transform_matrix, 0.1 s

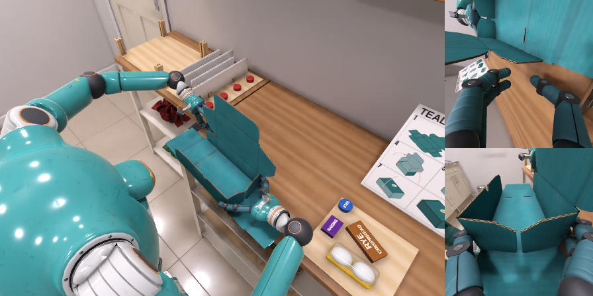R 409 -141 900, 7 95 -30, 100 -7 1, 126, tips 0 -81 142, 12 83 140, -12 79 143. L 528 128 913, 1 -85 -52, -3 52 -85, 32, tips 0 28 145, 12 -21 147, -12 -21 147. Base. Camera 74 -447 1646, 42 49 -76, 72 -69 -4
right matrix: 0.016 0.997 0.072 0.409 0.302 -0.073 0.950 -0.141 0.953 0.007 -0.302 0.900; gripper: 0.126; thumb: 0.000 -0.081 0.142; index: 0.012 0.083 0.140; middle: -0.012 0.079 0.143
left matrix: -0.999 -0.029 0.012 0.528 -0.026 0.524 -0.852 0.128 0.018 -0.851 -0.524 0.913; gripper: 0.032; thumb: 0.000 0.028 0.145; index: 0.012 -0.021 0.147; middle: -0.012 -0.021 0.147
base: 0.000 0.000 0.000

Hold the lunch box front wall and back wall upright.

right matrix: 0.019 0.997 0.070 0.408 0.301 -0.073 0.951 -0.141 0.953 0.003 -0.302 0.900; thumb: 0.000 -0.074 0.145; middle: -0.012 0.065 0.149
left matrix: -0.999 -0.029 0.012 0.524 -0.025 0.509 -0.861 0.116 0.019 -0.860 -0.509 0.907; gripper: 0.022; thumb: 0.000 0.023 0.145; index: 0.012 -0.015 0.147; middle: -0.012 -0.016 0.147
